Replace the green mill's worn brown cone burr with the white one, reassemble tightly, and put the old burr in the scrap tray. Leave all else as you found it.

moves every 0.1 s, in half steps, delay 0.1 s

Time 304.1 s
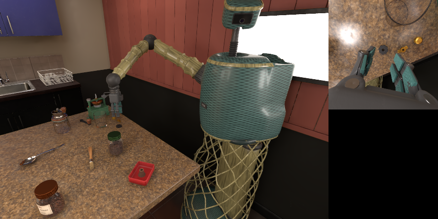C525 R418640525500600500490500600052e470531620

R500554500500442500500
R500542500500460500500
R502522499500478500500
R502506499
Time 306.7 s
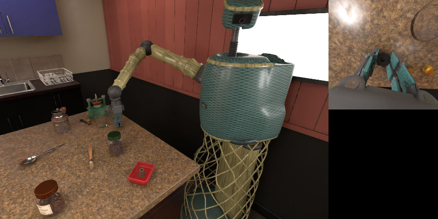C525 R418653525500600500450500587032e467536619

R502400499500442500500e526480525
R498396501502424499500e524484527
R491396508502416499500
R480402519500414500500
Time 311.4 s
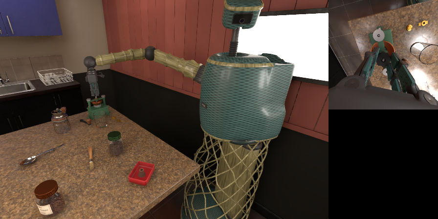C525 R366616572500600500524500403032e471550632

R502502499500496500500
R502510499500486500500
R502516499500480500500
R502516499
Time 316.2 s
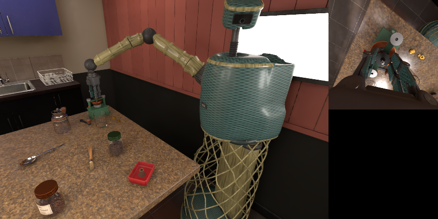C525 R366621572500600501594500465038e471519611

R500500500500390500500
R502500499500388500500
R503498497500390500500
R502500499500392500500
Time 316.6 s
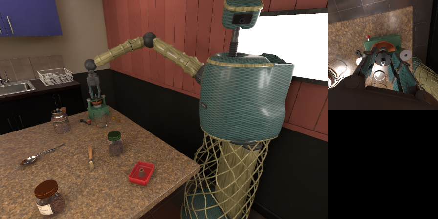C525 R366621572500600500589500545038e471526618

R500500497500392500500
R502500499500394500500
R502500499500394500500
R502498499500394500500
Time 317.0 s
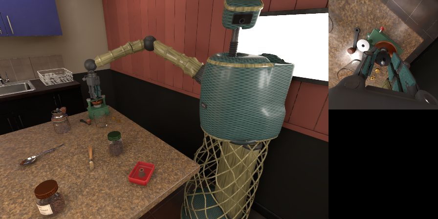C525 R366621572500600500530500595038e471532622

R502498499500394500500
R500498497500392500500
R502500499500392500500
R502500499500394500500
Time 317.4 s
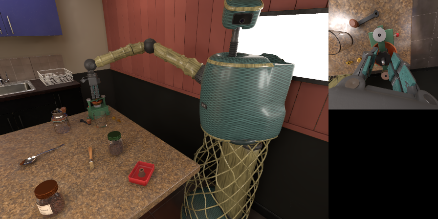C525 R366621572500600500452500588038e471537625

R502498499500394500500
R500498497498392501500
R502500499498392501500
R502498499501394502500
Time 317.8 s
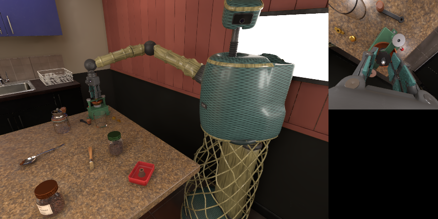C525 R366621572500600500404500527038e471541628

R502498499501394502500
R502500499500396500500
R500500497500402500462
R500498497500434500500
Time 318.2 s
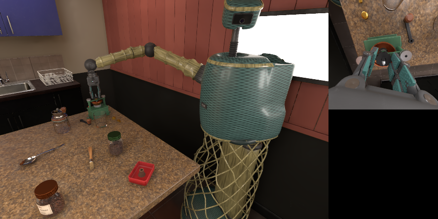C525 R366621572500600500412500453034e471544629

R502498499502476499500
R502500499500530500500
R502500499500574500500
R502500499500598500500e500478490
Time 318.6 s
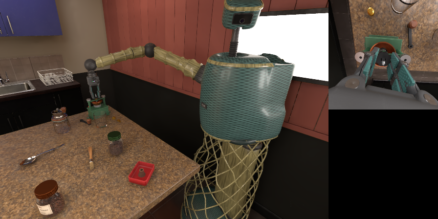C525 R366621572500600500406500466033e471543629

R502500499500606500500
R502500499500606500500
R502500499500606500500
R502500499499608498500
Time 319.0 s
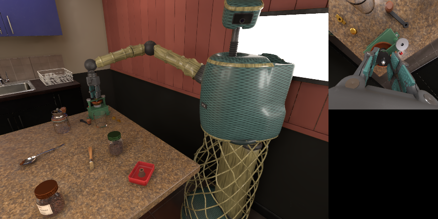C525 R366621572499600500410499543033e471539627

R502500499500608500500
R502500499500608500500
R502500499499606498500
R502500499499606498500
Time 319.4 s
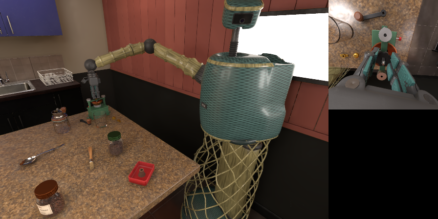C525 R366621572500600501468499595033e471535624

R502498499499606498500
R502498499497608500500
R502498499498608501500
R502498499498606501500e502470480
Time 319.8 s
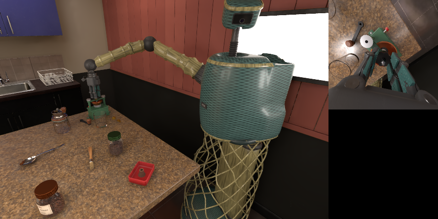C525 R366622572500600501546499589033e471530621

R502498499498606501500
R502498499498606501500
R502498499498606501500
R502498499498608501500
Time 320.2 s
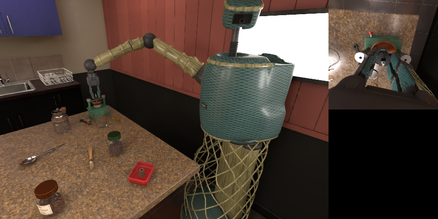C525 R366622572500600500596499530033e471524616

R502498499498610501500
R502498499500612500500
R502498499500612500500
R502498499501600502500
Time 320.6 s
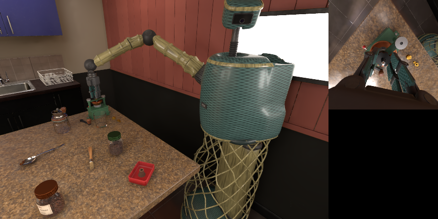C525 R366622572500600500586500449033e471518610

R502498499501560502500
R502498499500522500500
hold
hold
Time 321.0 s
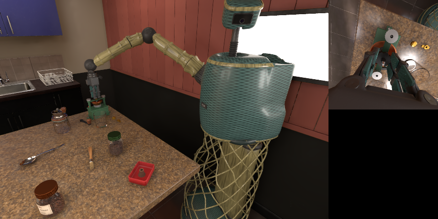C525 R366622572500600500569500428033e471515607

R502498499500500500510
R502498499500496500505
R502498499501462502500
R502498499501422502500
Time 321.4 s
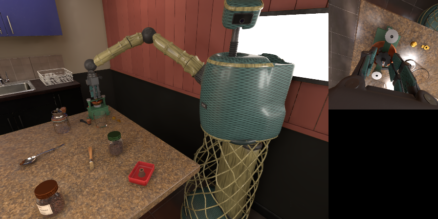C525 R366622572500600500577500436043e471516608

R502500499500398500500
R500500500500390500500
R500500500500388500500
R502498499500388500500e500526526
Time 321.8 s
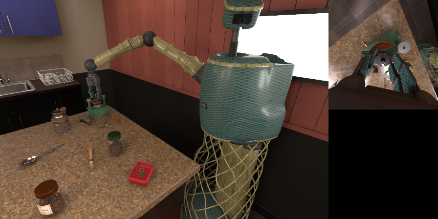C525 R366622572500600500600500510038e471523615

R503500497500390500500
R503500497501392502500
R502498499501394502500
R500498500500394500500
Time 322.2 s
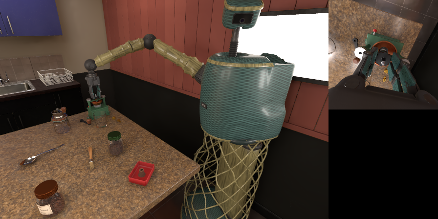C525 R366621572500600501561500579038e471528620

R502500499500394500500
R500500497500394500500
R502500499500392500500
R500498497500392500500
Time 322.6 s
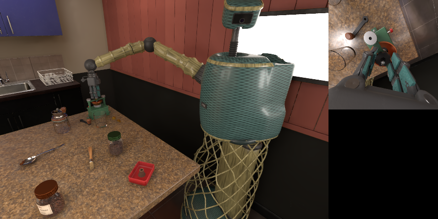C525 R366622572500600500486500599038e471534624

R502498499500394500500
R502500499500394500500
R502498499501394502500e500528516
R502498499500394500500
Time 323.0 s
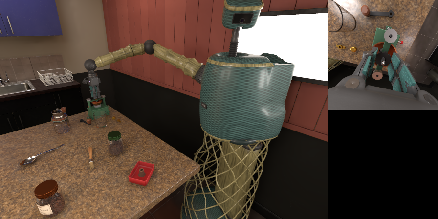C525 R366621572500600500420500560038e471539627

R502500499500394500500
R500498497500394500500
R502500496500394500500
R500498497500394500500
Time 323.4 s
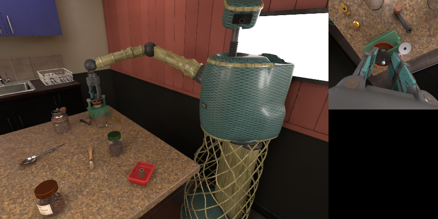C525 R366622572500600500401500485038e471543628

R502500499500406500462
R503500500500442500500
R502498499500488500500
R502496499500540500500
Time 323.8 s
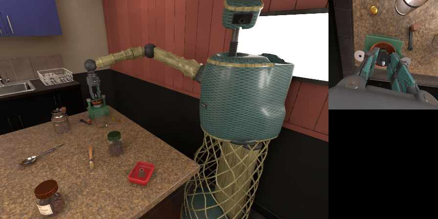C525 R366622572500600500417500444032e471545629

R502496499500580500500e502482493
R502496499500600500500
R502496499500606500500e501474489
R502496499500608500500
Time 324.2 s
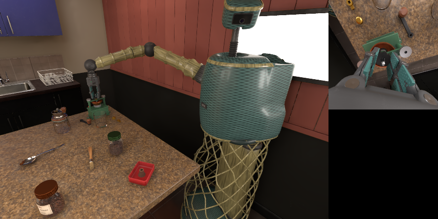C525 R366622572500600500400500509032e471541627

R502496499500606500500
R502496499500606500500
R502496499500606500500
R502496499500608500500
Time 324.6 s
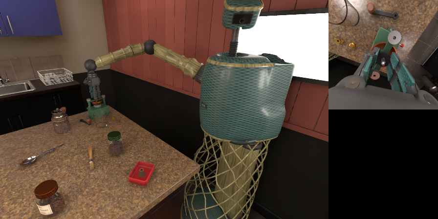C525 R366622572500600500437500577032e471537625

R502496499500608500500
R502496499500606500500
R502496499500606500500
R502496499500606500500
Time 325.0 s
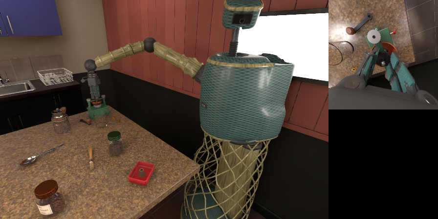C525 R366622572500600501511499599032e471532622

R502496499498608501500
R502496499498608501500
R502496499498606501500
R502496499498606501500e502468477
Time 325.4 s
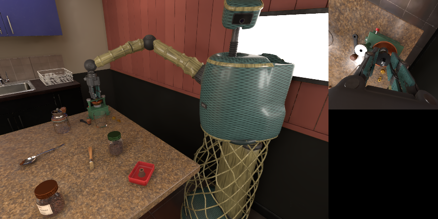C525 R366622572500600501579499561032e471527618

R502496499498606501500
R502496499498608501500
R502496499498610501500
R502496499498610501500
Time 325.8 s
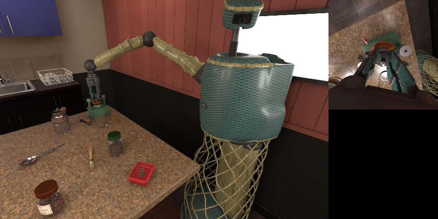C525 R366622572500600500599500485032e471521612

R502496499498612501500
R502496499501594502500
R502496499501552502500
hold
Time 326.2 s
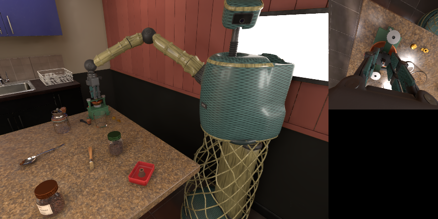C525 R366622572500600500570500429032e471516607

hold
hold
hold
R502496499500502500510
R502496499500498500506
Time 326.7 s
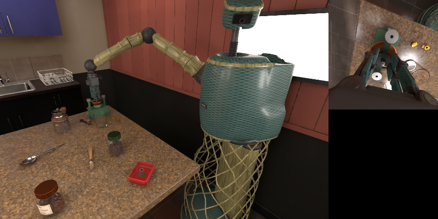C525 R366622572500600500569500428032e471516607

R502496499501462502500
R502498499501422502500
R502500499500398500500
R502502499500390500500
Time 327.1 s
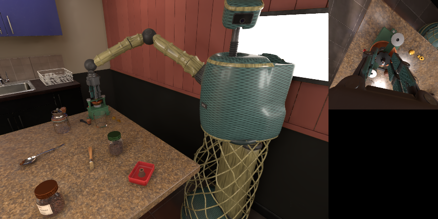C525 R366622572500600500595500468038e471519611

R500502500500388500500
R502498499500388500500
R503498497501390502500
R502498499501392502500
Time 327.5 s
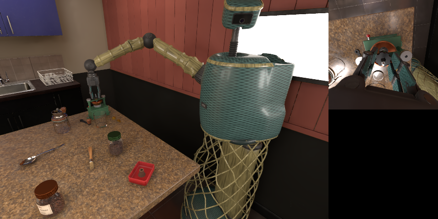C525 R366622572500600500587500549038e471526618

R502498499500394500500e501520517
R502500499500394500500
R500500497500394500500
R502500499500392500500
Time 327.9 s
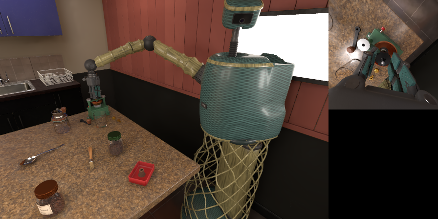C525 R366622572500600500526500597038e471531622

R502500499500392500500
R502498499500394500500
R502498499500394500500
R502500499500394500500
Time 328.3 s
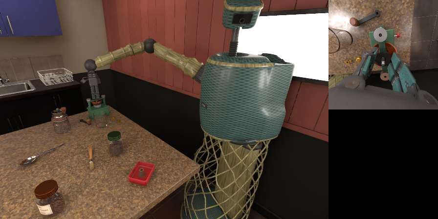C525 R366622572500600500449500586038e471536625

R500498497500392500500e500530516
R502498499500394500500
R500500500500394500500
R502498499500394500500
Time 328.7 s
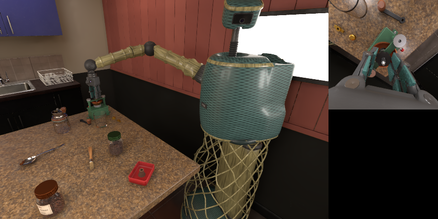C525 R366622572500600500403500524038e471542628

R503498497501394502500
R502498496501394502500
R502500499500406500462
R502500499500442500500
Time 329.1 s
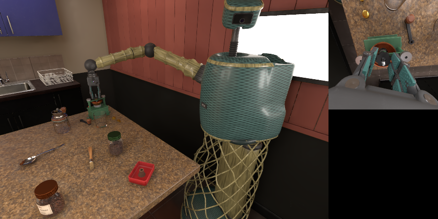C525 R366622572500600500413500451035e471545629

R502500499500486500500
R502500499500540500500
R502500499500582500500
R502500499500602500500e500474487
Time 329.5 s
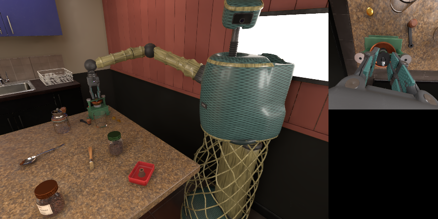C525 R366622572500600500405500470033e471544629

R502500499500606500500
R502500499500606500500
R502500499499606498500
R502500499500606500500
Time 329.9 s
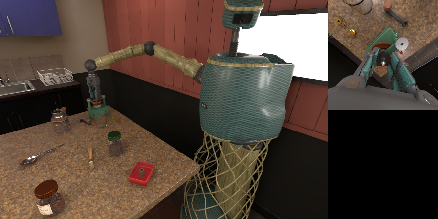C525 R366622572500600500412500547033e471539626

R502500499500608500500
R502500499498608501500
R502500499498606501500
R502500499500606500500
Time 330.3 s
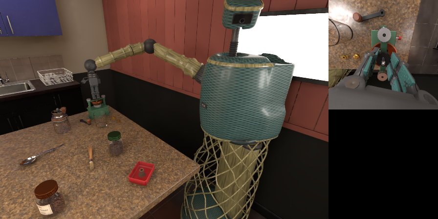C525 R366622572500600501472499596033e471535624

R502500499499606498500
R502500499498608501500e503472485
R502500499498608501500
R502500499498606501500
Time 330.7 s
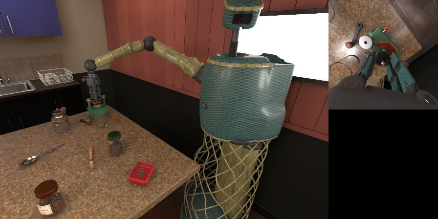C525 R366622572500600501549499587033e471529620

R502498499498606501500
R502498499498608501500
R502498499498608501500
R502498499498608501500
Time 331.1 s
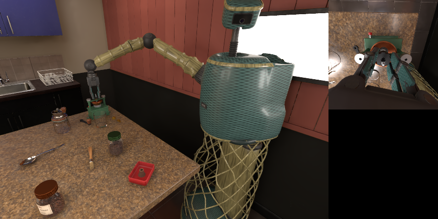C525 R366622572500600500597500525033e471524616

R502498499498608501500
R502498499500610500500
R502498499500612500500
R502498499501594502500e500466462
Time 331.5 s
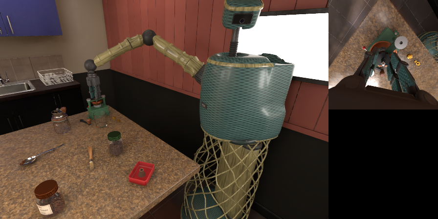C525 R366622572500600500584500446033e471518609

R502498499500552500500
R502498499500516500500
hold
hold
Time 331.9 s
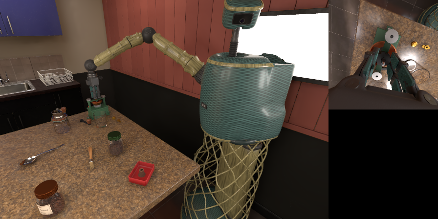C525 R366622572500600500570500428033e471515606

R502498499500502500510
R502498499500496500506
R502498499501462502500
R502498499501422502500
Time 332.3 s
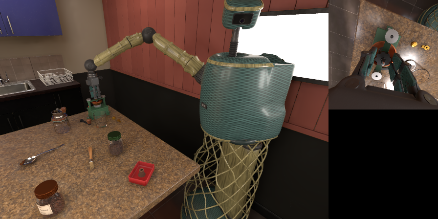C525 R366622572500600500577500436039e471516607

R502500499500398500500
R500502500500390500500
R500502500500388500500
R502498499500390500500
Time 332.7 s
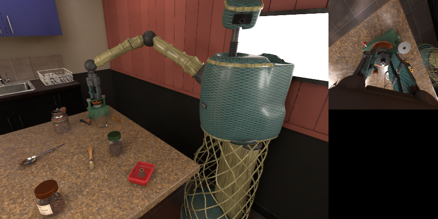C525 R366622572500600500600500510039e471523615

R503498497501390502500
R502498499501392502500
R500498497500394500500
R502500499500394500500
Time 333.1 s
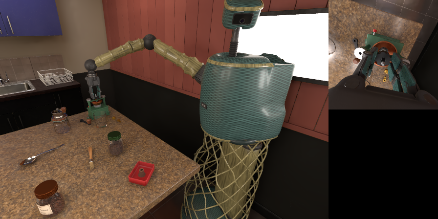C525 R366622572500600500562500579039e471529620

R502500499500392500500
R502498499500392500500
R502498499500394500500
R500498497501394502500
